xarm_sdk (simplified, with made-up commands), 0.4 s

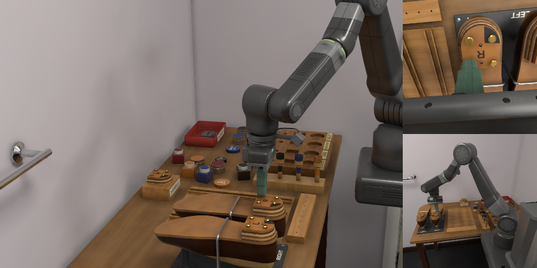R 379 450 177, 0 0 -100, 0 100 0, 0. Base. Camera 128 1652 783, 30 -89 -35, -95 -30 -4
arm.set_servo_cartesian([378.8, 450.1, 177.5, 179.9, 0.2, -179.9])
arm.set_gripper_position(0)
base.move(0.0, 0.0, 0.0)

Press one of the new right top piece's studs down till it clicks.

arm.set_servo_cartesian([377.2, 450.3, 177.8, 180.0, 0.1, -179.9])
arm.set_gripper_position(3)
